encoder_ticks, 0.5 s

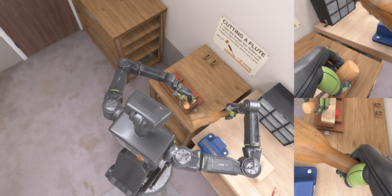R joints 85 65 -71 97 99 -92 -8, 432 -321 1069, -37 -17 -91, 65 65 -39, 0, tips 14 47 120, 21 45 124, 5 43 121, -13 47 122, -27 47 108. L joints 77 30 -87 106 80 -45 31, 408 -64 980, -30 -27 -92, -63 78 -3, 32, tips 14 -22 124, 20 -70 125, 4 -69 125, -12 -65 122, -27 -67 109. Torso joints 464. Base. Camera -173 -203 2278, 33 26 -91, 59 -81 -2
3013,2786,1240,3156,3175,1002,1960,0,14,47,120,21,45,124,5,43,121,-13,47,122,-27,47,108,2920,2388,1056,3255,2960,1537,2406,32,14,-22,124,20,-70,125,4,-69,125,-12,-65,122,-27,-67,109,464,0,0,2048

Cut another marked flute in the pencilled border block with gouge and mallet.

3015,2788,1245,3140,3196,986,1942,0,25,82,97,16,14,102,5,36,117,-13,47,122,-27,47,108,2920,2388,1056,3253,2963,1537,2402,17,19,-60,110,20,-50,119,4,-59,121,-11,-61,120,-28,-68,109,464,0,0,2049
